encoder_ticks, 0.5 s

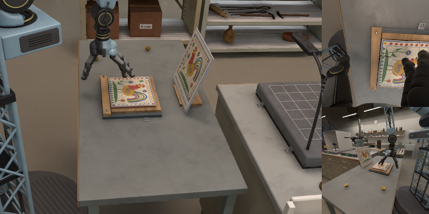R joints 3 51 4 140 18 -13 15, 432 7 88, 2 -1 -100, 85 -53 2, 152, tips 0 -88 178, 30 117 164, 0 89 179, -30 119 161. Torso joints 704. Base. Camera -437 -1253 1013, 57 58 -58, 75 -66 7
2079,2629,2097,3645,2250,1899,2214,152,0,-88,178,30,117,164,0,89,179,-30,119,161,704,0,0,2048

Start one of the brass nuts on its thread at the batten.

2046,2624,2088,3639,2234,1908,2188,144,0,-84,176,30,125,157,0,81,178,-30,125,157,704,0,0,2048
